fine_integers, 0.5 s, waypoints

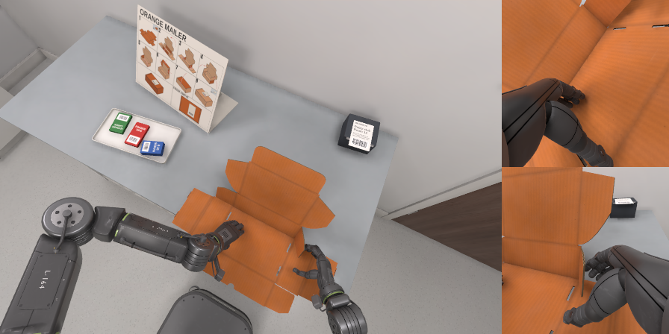R 526 -157 63, 0 71 -71, 100 0 0, 61, tips 12 3 105, 17 78 105, 3 75 105, -11 76 102, -22 74 92. L 475 64 18, -6 2 -100, -94 34 6, 81, tips 13 11 103, 18 -89 104, 3 -90 105, -11 -90 102, -24 -88 86. Base. Camera 419 -19 851, 35 16 -92, 47 -88 2
52555,-15658,6317,-17588,-17613,-7261,6102,1212,283,10484,1747,7755,10530,299,7536,10547,-1050,7615,10241,-2242,7415,9188,47461,6379,1776,17783,-25450,-822,8060,1272,1086,10313,1770,-8927,10416,317,-8975,10510,-1052,-9010,10211,-2366,-8798,8568,0,0,0

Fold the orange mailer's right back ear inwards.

54143,-8915,6118,-17496,-17608,-7235,5905,1216,269,10483,1751,7374,10605,304,7581,10577,-1047,7650,10241,-2308,7699,9037,47323,6394,970,17583,-25322,-1160,8060,1311,1005,10315,1774,-8907,10424,555,-8915,10630,-1054,-9008,10211,-2367,-8791,8572,12,-10,-1
